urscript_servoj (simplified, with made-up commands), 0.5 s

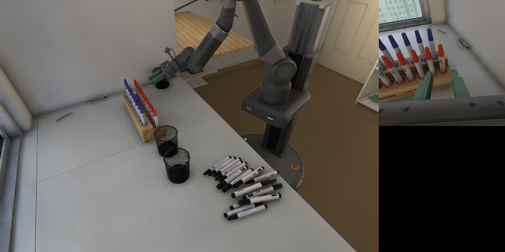R joints 41 40 103 -20 -30 13, 526 -431 944, 79 -45 -40, -50 -87 0, 33. Torso joints 397. Base. Camera 1084 435 1503, -51 -56 -65, -71 70 -4
servoj([0.7118, 0.6981, 1.7982, -0.3532, -0.5321, 0.2311])
rq_move(179)
set_torso([0.397])
set_base([0.000, 0.000, 0.0000])

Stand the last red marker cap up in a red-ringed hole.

servoj([0.7353, 0.6023, 1.9162, -0.3805, -0.5561, 0.2419])
rq_move(0)
set_base([0.000, 0.000, -0.0001])
